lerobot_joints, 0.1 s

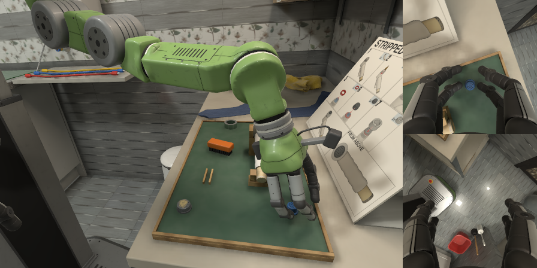R joints 6 -46 82 81 127 145 158, 404 -213 137, 11 6 -99, 76 -65 5, 126, tips 18 -74 147, 18 74 147, -18 74 147, -18 -74 147. L joints -8 24 42 21 158 76 -111, 712 108 37, 38 -5 -92, -14 -99 0, 29, tips 18 22 146, 18 -22 147, -18 -22 147, -18 23 146. Torso joints 744. Base. Camera 686 -239 360, -38 80 -47, 92 39 -7
{"right_j1.pos": 5.9, "right_j2.pos": -45.7, "right_j3.pos": 81.8, "right_j4.pos": 81.4, "right_j5.pos": 126.8, "right_j6.pos": 144.9, "right_j7.pos": 158.4, "right_grip.pos": 100, "right_thumb_x.pos": 18.4, "right_thumb_y.pos": -73.8, "right_thumb_z.pos": 146.7, "right_index_x.pos": 18.4, "right_index_y.pos": 73.6, "right_index_z.pos": 146.7, "right_middle_x.pos": -18.4, "right_middle_y.pos": 73.6, "right_middle_z.pos": 146.7, "right_ring_x.pos": -18.4, "right_ring_y.pos": -73.7, "right_ring_z.pos": 146.7, "left_j1.pos": -8.2, "left_j2.pos": 24.0, "left_j3.pos": 41.8, "left_j4.pos": 21.5, "left_j5.pos": 158.3, "left_j6.pos": 76.2, "left_j7.pos": -111.1, "left_grip.pos": 23, "left_thumb_x.pos": 18.4, "left_thumb_y.pos": 22.4, "left_thumb_z.pos": 146.4, "left_index_x.pos": 18.4, "left_index_y.pos": -22.4, "left_index_z.pos": 146.9, "left_middle_x.pos": -18.4, "left_middle_y.pos": -22.2, "left_middle_z.pos": 146.8, "left_ring_x.pos": -18.4, "left_ring_y.pos": 22.9, "left_ring_z.pos": 146.4, "t1.pos": 744.4, "forward.pos": 0.0, "left.pos": 0.0, "turn_left.pos": 0.0}

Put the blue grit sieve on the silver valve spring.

{"right_j1.pos": 5.9, "right_j2.pos": -45.7, "right_j3.pos": 81.8, "right_j4.pos": 81.3, "right_j5.pos": 126.8, "right_j6.pos": 144.9, "right_j7.pos": 158.4, "right_grip.pos": 100, "right_thumb_x.pos": 18.4, "right_thumb_y.pos": -73.8, "right_thumb_z.pos": 146.7, "right_index_x.pos": 18.4, "right_index_y.pos": 73.6, "right_index_z.pos": 146.7, "right_middle_x.pos": -18.4, "right_middle_y.pos": 73.6, "right_middle_z.pos": 146.7, "right_ring_x.pos": -18.4, "right_ring_y.pos": -73.6, "right_ring_z.pos": 146.7, "left_j1.pos": -8.2, "left_j2.pos": 24.0, "left_j3.pos": 41.8, "left_j4.pos": 21.5, "left_j5.pos": 158.3, "left_j6.pos": 76.2, "left_j7.pos": -111.1, "left_grip.pos": 16, "left_thumb_x.pos": 18.4, "left_thumb_y.pos": 18.4, "left_thumb_z.pos": 146.4, "left_index_x.pos": 18.4, "left_index_y.pos": -16.4, "left_index_z.pos": 146.9, "left_middle_x.pos": -18.4, "left_middle_y.pos": -17.2, "left_middle_z.pos": 146.8, "left_ring_x.pos": -18.4, "left_ring_y.pos": 14.9, "left_ring_z.pos": 146.4, "t1.pos": 744.4, "forward.pos": 0.2, "left.pos": 0.0, "turn_left.pos": 0.0}
